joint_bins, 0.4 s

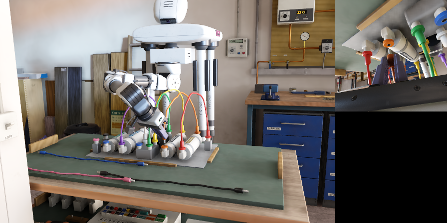R joints 28 96 -96 72 -45 103 70, 723 139 127, -60 25 -76, -39 -92 1, 13. Torso joints 671. Base. Camera 1785 527 429, -93 -32 -18, -32 95 -2

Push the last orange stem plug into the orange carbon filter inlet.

128 125 126 129 125 125 127 1 128 128 128 128
